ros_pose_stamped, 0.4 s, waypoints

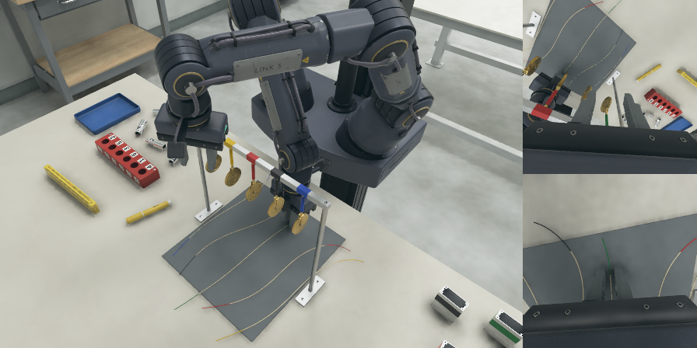R 359 124 870, 5 0 -100, 10 99 0, 14. L 546 37 1156, -10 -15 -98, 54 -84 8, 42. Base. Camera 845 476 1654, -51 -47 -72, -68 73 0
right_pose: {position: {x: 0.3593, y: 0.1242, z: 0.8702}, orientation: {x: 0.051, y: 0.998, z: 0.000, w: 0.023}}
right_gripper: {position: 0.0136}
left_pose: {position: {x: 0.5455, y: 0.0368, z: 1.1558}, orientation: {x: 0.957, y: 0.276, z: -0.071, w: 0.060}}
left_gripper: {position: 0.0423}
base: {forward: 0.0000, left: 0.0000, turn_left: 0.000}

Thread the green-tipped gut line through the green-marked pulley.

right_pose: {position: {x: 0.3594, y: 0.1243, z: 0.8641}, orientation: {x: 0.051, y: 0.998, z: 0.000, w: 0.023}}
left_pose: {position: {x: 0.5452, y: 0.0366, z: 1.1559}, orientation: {x: 0.957, y: 0.276, z: -0.071, w: 0.060}}
base: {forward: -0.0001, left: 0.0001, turn_left: 0.001}
